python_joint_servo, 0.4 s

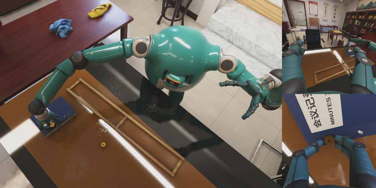R joints 65 84 -61 49 -78 76 26, 470 -656 819, 0 1 -100, -69 73 0, 29, tips 0 -24 145, 12 22 146, -12 23 147. L joints 50 66 31 136 -81 62 -70, 390 173 1281, 58 -81 -7, -81 -58 6, 126, tips 0 75 145, 12 -74 147, -12 -74 147. Torso joints 434. Base. Camera 808 -193 1904, -51 1 -86, -14 99 9
right.servo_j([1.140, 1.467, -1.067, 0.848, -1.359, 1.332, 0.451])
right.gripper.move(0.029)
right.move_thumb(0.000, -0.024, 0.145)
right.move_index(0.012, 0.022, 0.146)
right.move_middle(-0.012, 0.023, 0.147)
left.servo_j([0.872, 1.157, 0.537, 2.374, -1.417, 1.087, -1.221])
left.gripper.move(0.126)
left.move_thumb(0.000, 0.075, 0.145)
left.move_index(0.012, -0.074, 0.147)
left.move_middle(-0.012, -0.074, 0.147)
torso.move(0.434)
base.move(0.000, 0.000, 0.000)

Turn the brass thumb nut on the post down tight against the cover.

right.servo_j([1.127, 1.457, -1.032, 0.839, -1.393, 1.343, -0.443])
right.move_thumb(0.000, -0.023, 0.145)
right.move_index(0.012, 0.021, 0.146)
